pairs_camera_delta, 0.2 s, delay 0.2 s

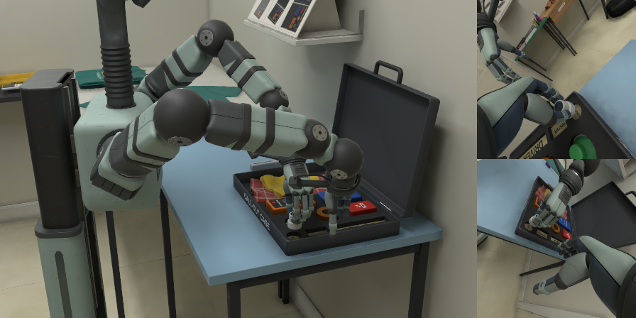R 193 126 1157, 2 93 37, 20 -37 91, 75, tips 13 -5 104, 17 83 105, 3 83 106, -11 84 102. L 124 127 1301, -3 94 35, -30 -35 89, 20, tips 13 -22 104, 17 -54 105, 3 -56 105, -10 -49 102. Base. Camera 1484, -2 -93 -37

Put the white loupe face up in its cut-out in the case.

R: position x=+0 y=+0 z=-1 rotation rx=-0.1 ry=+0.0 rz=+0.1 thumb thumb_x=+0 thumb_y=+0 thumb_z=+0 index index_x=+0 index_y=+0 index_z=+0 middle middle_x=+0 middle_y=+0 middle_z=+0 ring ring_x=+0 ring_y=+0 ring_z=+0 | L: position x=+1 y=+15 z=+3 rotation rx=-0.2 ry=+0.1 rz=-0.2 grip=-14 thumb thumb_x=+0 thumb_y=-10 thumb_z=-2 index index_x=+1 index_y=+4 index_z=-2 middle middle_x=+0 middle_y=+5 middle_z=-2 ring ring_x=+0 ring_y=-1 ring_z=+0 | base forward=+0 left=+0 turn_left=+0.0
